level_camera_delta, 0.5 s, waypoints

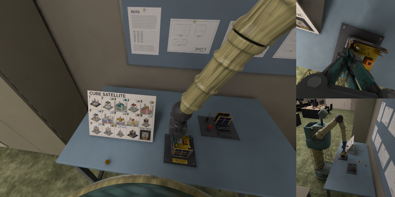R 141 630 349, -1 100 0, 99 1 -14, 3. Base. Camera 749, 0 68 73, 100 0 0

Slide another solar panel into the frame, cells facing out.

R512473505499505499515 B500500500
